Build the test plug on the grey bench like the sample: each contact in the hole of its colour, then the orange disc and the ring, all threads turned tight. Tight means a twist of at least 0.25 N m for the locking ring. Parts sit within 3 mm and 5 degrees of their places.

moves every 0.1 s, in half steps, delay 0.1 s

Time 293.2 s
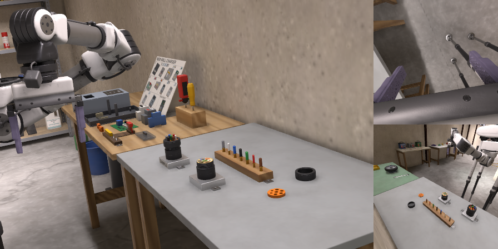C514 R424564480498600496407497462110e451529565

hold
B503498500
B509491500
B518482501
B527474502
B534469502
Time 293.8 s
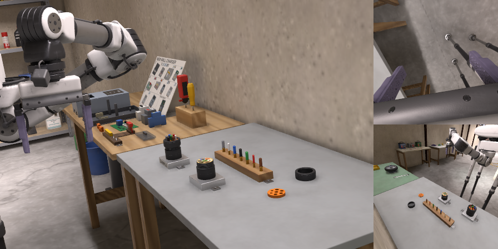C514 R433564476499600496407497462110e459529561

B538465501
B539463501
B538464502
B534468502
B528474501
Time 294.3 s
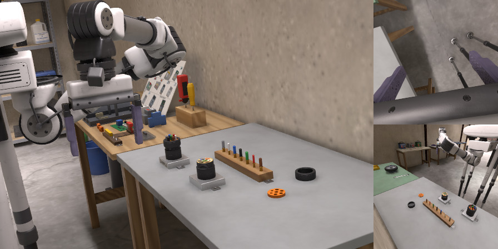C514 R459565464498600496408497462110e485529550

B521481501
B512489501
hold
hold
R502502516499494498460 B500500500
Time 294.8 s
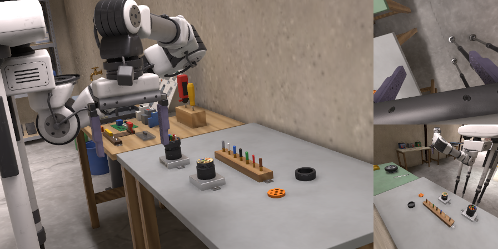C514 R466564461498600496408497461110e492529547

R516508535497486499460
R527514558497478499460
R530516578497472499500e493510593
R534518592497466497500e485512609
R540520596497464497460e476516615
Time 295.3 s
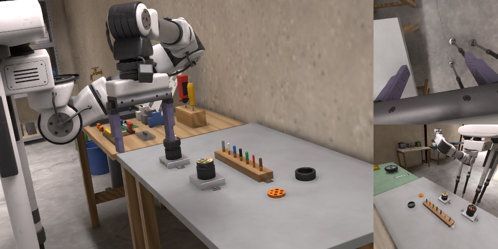C514 R473568478501600493419497442081e491532567

R543522599497462497469e468522616
R541520600496462495500e460524612
R539520601498462494500e453526606
R540522602499462496500e447528600
R542522602499462496500e441530596
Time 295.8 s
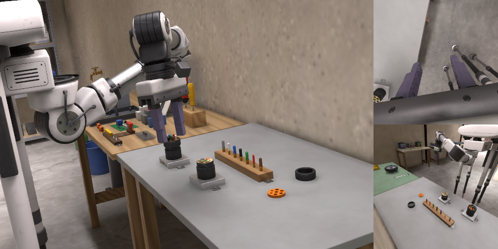C514 R484574506508599491444497417050e479539598

R542520602498462494500e435530587
R540520602500462494500e431528581
R540522602500462496500e430530573
R540522602500462496500e430528562
R540522602500462494500e426526557
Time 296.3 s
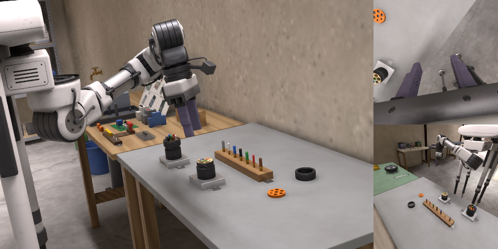C514 R495580533515599494477498403050e460548619

R541520604502462493500e429526549
R541520604502462495500e434524541
R540520602502462495500e437520535
R540522602502462493500e440516528
R540520602502462493500
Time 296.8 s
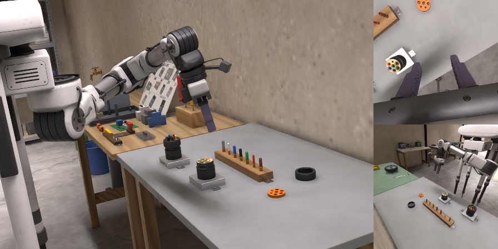C514 R506586562522598501513499401050e442554630

R541520604502462495500
R539522605502462495500
R538522603504462494500e466508511
R538520603504462494500e474500506
R541520604504462494500
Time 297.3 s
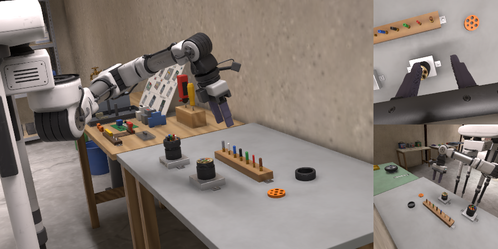C514 R517591590524596512547499412050e432558634

R539520605505462496500
R538522603505462496500
R536532598505464496500
R533542590505468496500e506514500
R527552569503474497500e506518500
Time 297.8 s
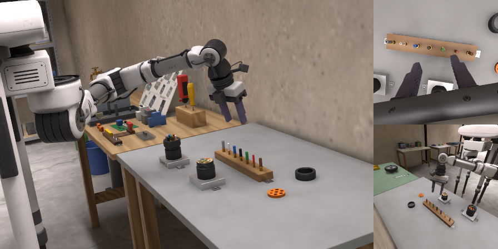C514 R526600618521595523574500433050e431561634

R519558544503482497500e506524500
R511550522e504524500
R505534507502498499500e502516499
R502520499e500508500
hold
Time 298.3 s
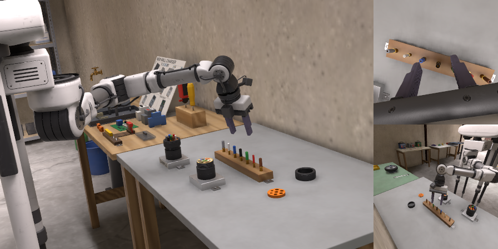C514 R529611624520594526580500440050e432566634

R500498500
hold
R500502500500500500469
R497516497
R494530496
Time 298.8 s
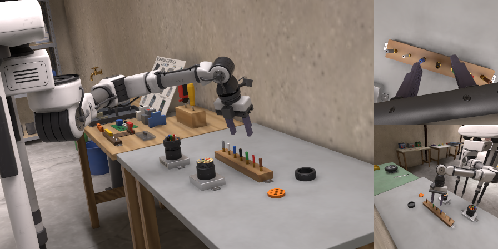C514 R529612624520594526580500440045e431567634

R492540497
R494544496
R495540498
R497528499
R499514498
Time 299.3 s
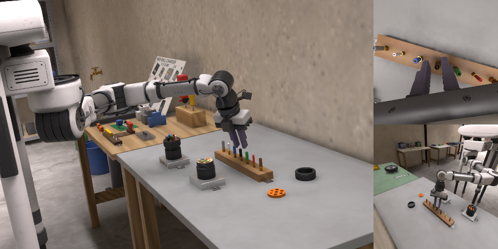C514 R527622623520594526580500440019e430572635

hold
R500500500
R500500500500500500481
hold
hold
hold
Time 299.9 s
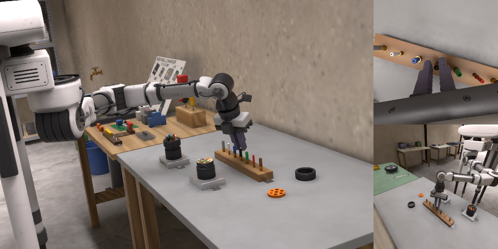C514 R527623623520594526580500440008e430573635

hold
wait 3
R500482500
R498462501
R498436501e503460501
R494418496
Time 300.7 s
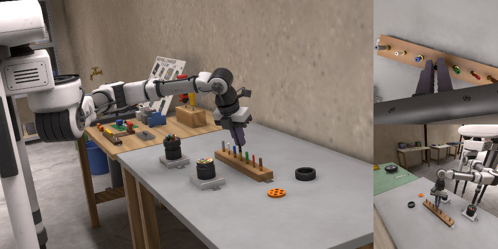C514 R527615623520594526580500440007e430568635

R475416475
R453430456
R436458439500498500500
R425486428e467488504
R421500424499498503500e467486504
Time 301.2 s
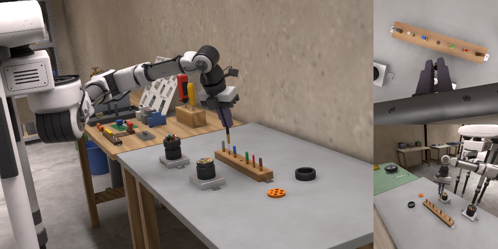C514 R514600610521594527580500440007e424561636

R422502425498498501500e464464501
R429502433498498501500e468462500
R440504444e480482499
R459514462e491498499
R479518480e494508502
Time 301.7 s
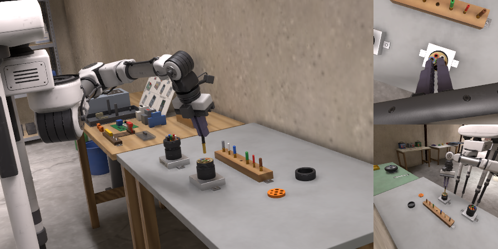C514 R497601594520594527581500441007e417555636

R493514492e500506500
R499506496500498500500e504500499
Re504498499
hold
hold
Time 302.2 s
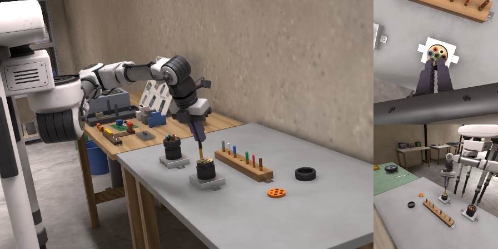C514 R496603593519594527581500442007e417556636

R500504500
R500510500
R497512499
R497512499
R500510500
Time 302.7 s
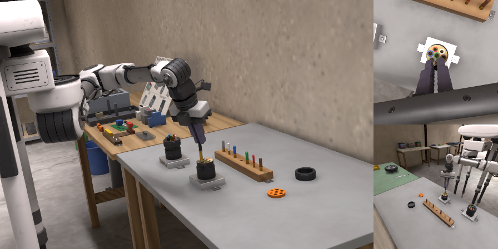C514 R496605593519594527581500442007e417557636

R500510500
R500512500
R500512500
R500510500
R500510500
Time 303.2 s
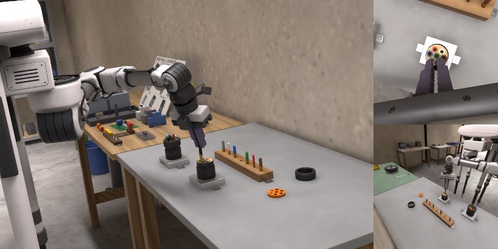C514 R496608593519594527581500442007e417559636

R500510500
R500512500
R500512500
R500510500
R500510500
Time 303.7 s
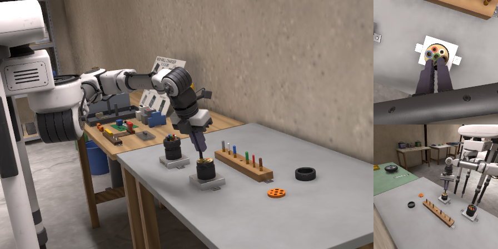C514 R496611593519594527581500442007e417560637

R500512500
R500510500
R500506500
hold
hold
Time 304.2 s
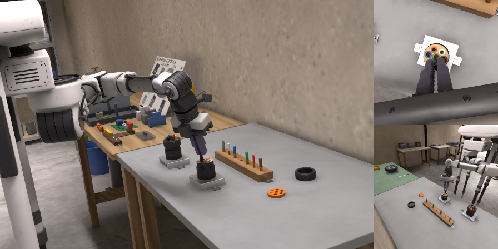C514 R496613593519594527581500442007e417561637

R500498500500500500512
hold
R500500500
hold
hold
hold
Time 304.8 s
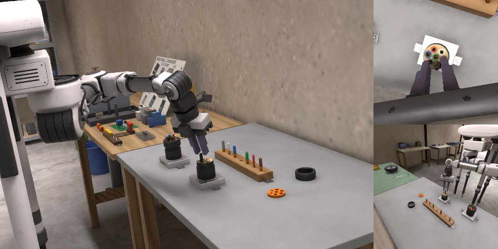C514 R496613593519594527581500442019e417561637

hold
R501490502
R501474502
R507470523
R518478551
R526490578
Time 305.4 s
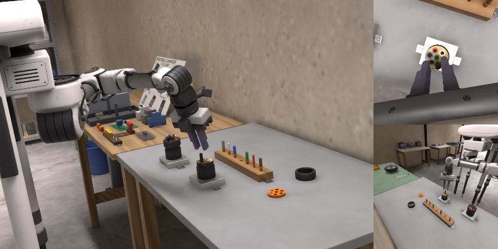C514 R497608597519594527581500442019e414559637

R532498593e475504501
R532502599e478500500
R533502601
R535502600502500499500
R535502600
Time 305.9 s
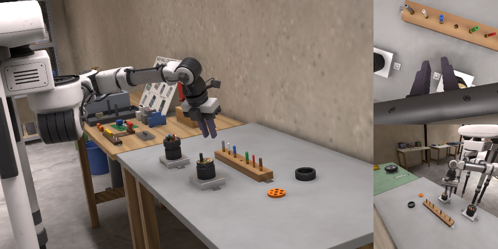C514 R505608622519595526581500442019e410561637

R534506598
R533512596e515508501
R527526582e515512501
R521540560e511514500
R515542537e509520501
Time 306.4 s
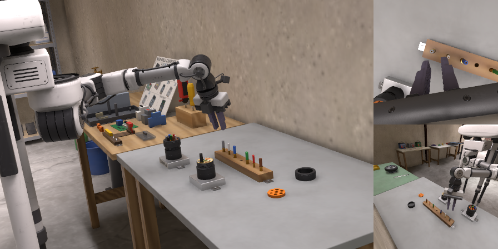C514 R513611645519594527581500442019e413563637

R507534517
R501520504
R500510500
hold
hold
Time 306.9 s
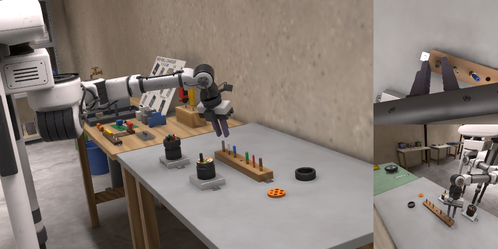C514 R515618650520594527581500442019e414567637

R500500500
R500510500
R500518500
R499520498
R499518498
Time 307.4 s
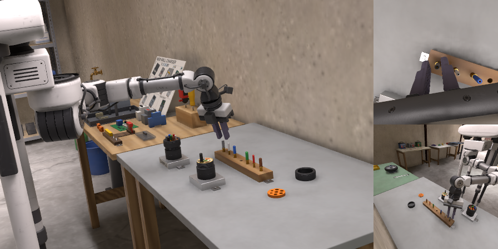C514 R515621650520594527581500442019e414569637

R500512500
hold
hold
R500500500500500500481
hold
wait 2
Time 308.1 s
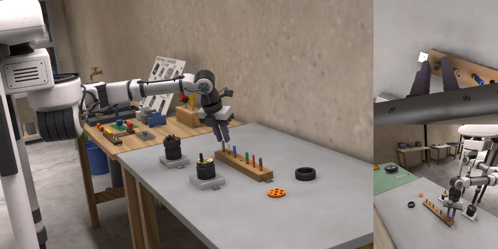C514 R515623650520594527581500442011e414570637

hold
hold
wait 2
R500482500
R500460500
R499434496
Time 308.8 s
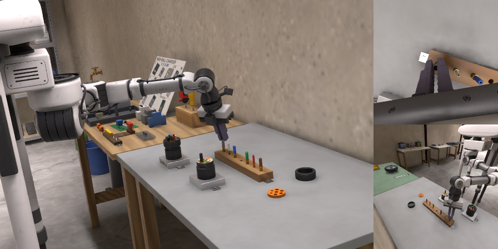C514 R515620650520594527581500442007e414569637

R496418489e502454499
R485422461e493452498
R473440431
R465468411
R459490400
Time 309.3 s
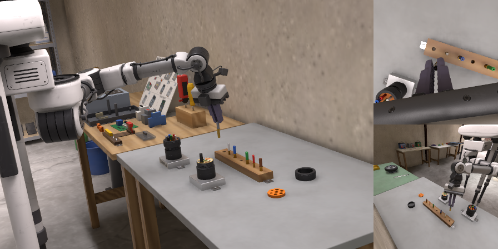C514 R510602637520594527581500442007e411558637

R457500396e487492499
R459502396e491488499
R459502394
R460502398
R464502409
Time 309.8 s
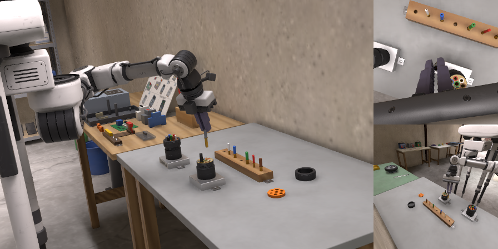C514 R499602609520594528581500442007e409556637

R470504424
R480512448
R491518471e509502501
R498514488e504500500
R499504496500502500500e498500501
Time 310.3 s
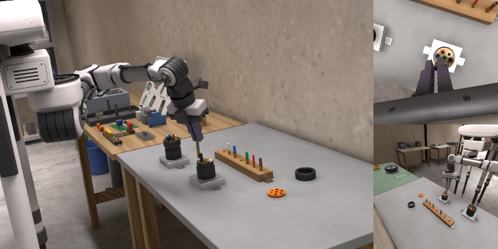C514 R494604597519594527581500442007e412556636

Re496502501
hold
hold
R502504499
R504506499
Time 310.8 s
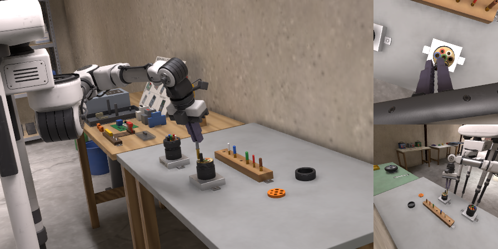C514 R494605597520594527581500441007e412556637

R503508501
R501510502
R500510500
R499510498
R500512500
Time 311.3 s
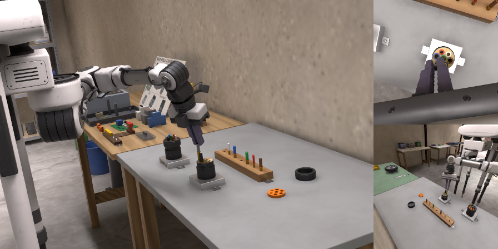C514 R494607597520594527581500441007e412558637

R500510500
R500510500
R500510500
R500510500
R500510500
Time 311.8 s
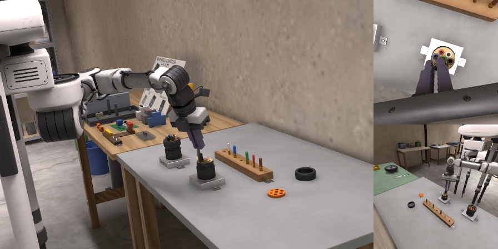C514 R494610597520594527581500441007e413559637

R500512500
R500512500
R500510500
R500508500
R500506500
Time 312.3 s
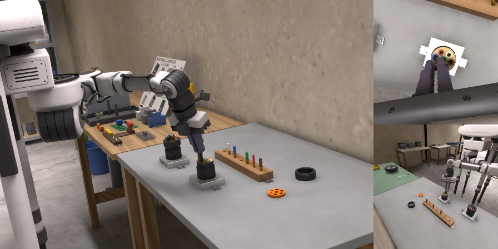C514 R494613597520594527581500441007e413561637

hold
hold
hold
R500500500500500500512
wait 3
R500500500
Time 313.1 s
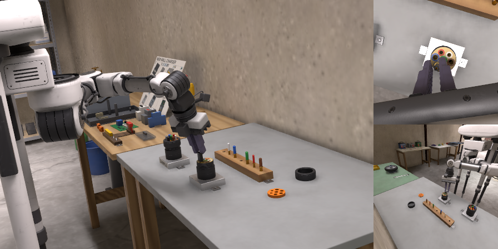C514 R494613597520594527581500441019e412561637

hold
R500492500
R500478500
R517472500500502500500
R547476499500506500500e541478495
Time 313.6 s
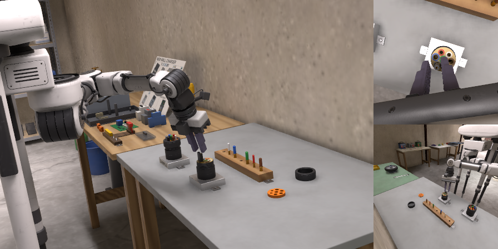C514 R495610597520594527581500441019e414559637

R574486497500512500500
R591496497500514500500
R599502496500516500500
R601502495498516501500
R599508496500516500500
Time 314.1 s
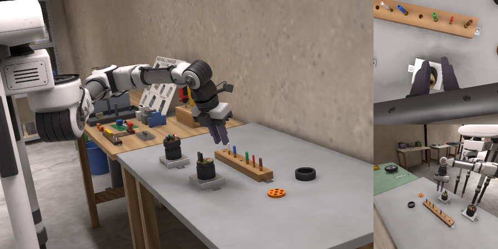C514 R517608596522594524573500432019e433558634

R597516496500514500500e572504476
R583526498500512500500
R562536499499510498500
R539538500501508497500
R517534500
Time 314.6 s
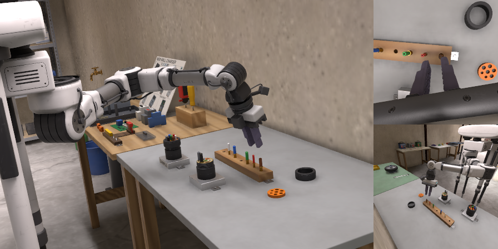C514 R538613595524595521566500425019e446561629

R506524498
hold
hold
hold
R499510503
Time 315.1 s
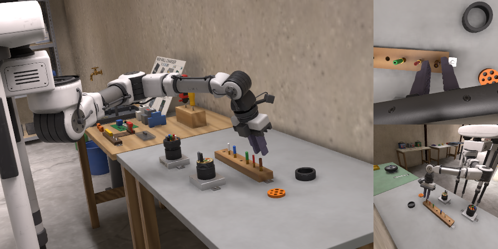C514 R540618595525594521564500423019e448564629

R499518503
R499522503
R501518502
R500510500
hold
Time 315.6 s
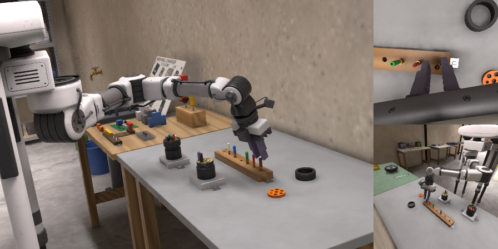C514 R540623596525594521564500424019e448566629

hold
R500500500498500501481
hold
R500500500500500500500
hold
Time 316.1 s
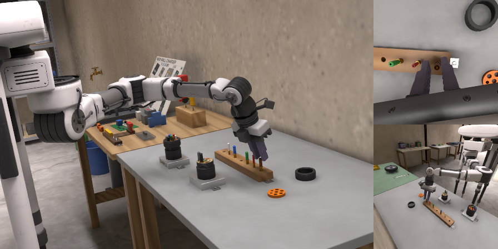C514 R540623596525595521564500424019e447567629

hold
hold
hold
hold
R500484500
R500466500
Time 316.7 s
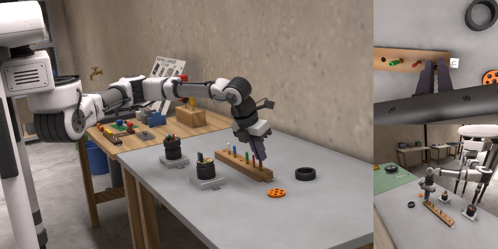C514 R540622595525595521564500423008e448566629

R500442500e499462498
R494424500500498500500
R468422500500494500500
R438432496500490500500
R416460494500486500500
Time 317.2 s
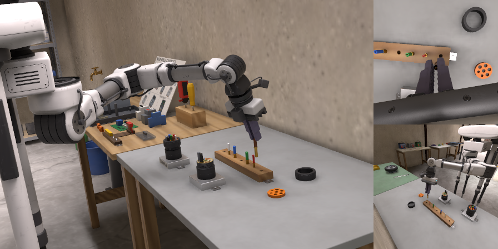C514 R533604595525594522567500426008e443556630

R403486493501482502500e436486523
R396500493499480503500e434488519
R398502492498482501500
R410502494498484501500
R425504495499486503500
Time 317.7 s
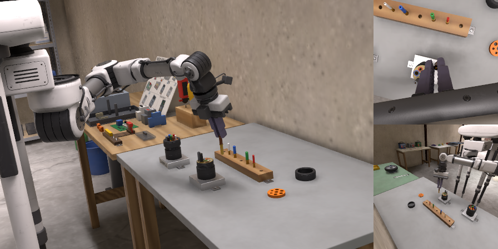C514 R507602593521594525578499438008e425554635

R452512497501492502500
R476518499500496500500
R491514499
hold
hold
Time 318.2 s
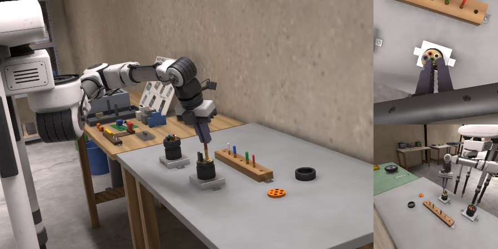C514 R500604593519595526581500441008e420556636

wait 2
R498504501
R498508501
R500510500
R500510500
R500510500
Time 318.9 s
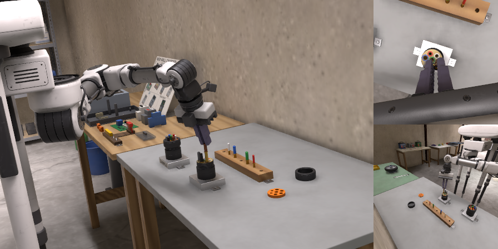C514 R499606593519595526581500441008e420557636

R500510500
R500510500
R500510500
R500510500
R500510500
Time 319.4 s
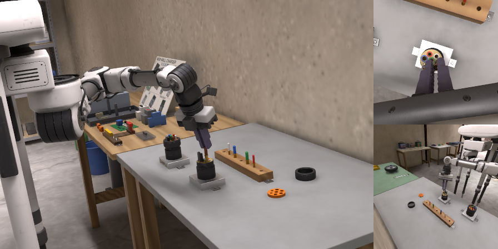C514 R499609593519595526581500441008e420559636

R500510500e500498500
R500510500
R500512500
R500512500
R500510500
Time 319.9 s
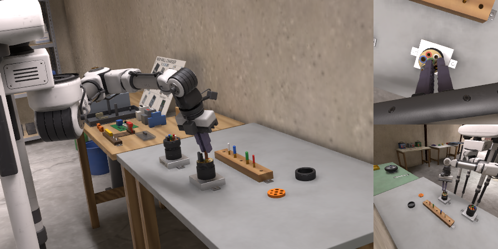C514 R499612593519595526581500441008e420559636

R499508498
hold
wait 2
R500500500500500500511
hold
hold
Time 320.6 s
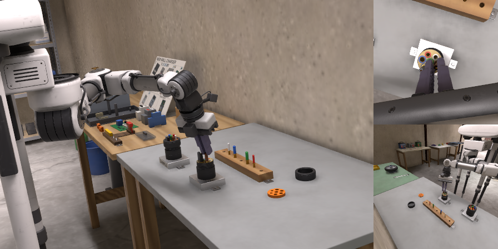C514 R499613593519595526581500441008e420560636

hold
hold
hold
R500492500
R501476502
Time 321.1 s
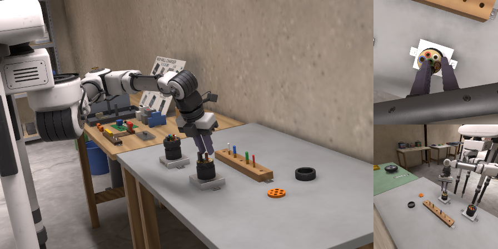C514 R499613593519595526581500441019e420560636

R518470512
R544476530500504500500
R568488547501506502500
R582498556500506500500e536496493
R587506558500508500500
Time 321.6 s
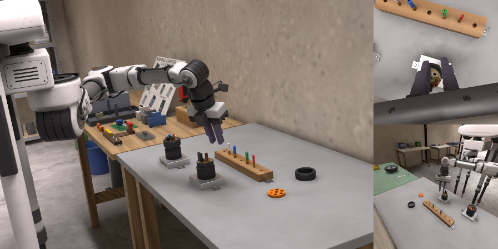C514 R513608602520595525579500439019e426558635

R587512558502508499500
R578524551502506499500
R558538540502504499500
R537542524501504497500
R520536512
